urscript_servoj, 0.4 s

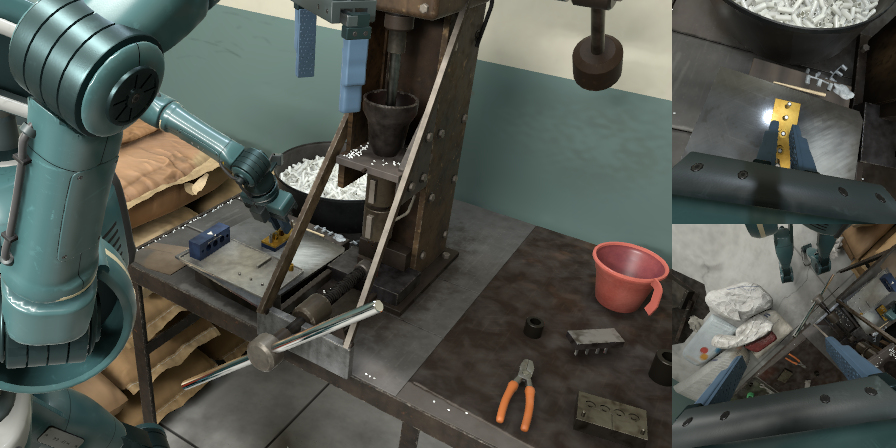R joints 170 20 -141 67 -25 115 -153, 358 -213 596, 0 0 -100, 0 100 0, 110. L joints 91 59 -112 105 -127 67 92, 520 348 83, 42 27 -87, 54 -84 0, 16. Torso joints 318. Base. Camera 87 -818 800, 38 78 -49, 91 -41 6
servoj([2.9595, 0.3528, -2.4640, 1.1721, -0.4311, 2.0083, -2.6743]) # right
rq_move(0) # right
servoj([1.5947, 1.0243, -1.9565, 1.8338, -2.2188, 1.1748, 1.6107]) # left
rq_move(217) # left
set_torso([0.318])
set_base([0.000, 0.000, 0.0000])

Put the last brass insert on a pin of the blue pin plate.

servoj([1.6063, 1.0302, -1.9495, 1.8420, -2.2077, 1.1846, 1.5974]) # left
rq_move(199) # left
set_base([0.000, 0.000, 0.0001])
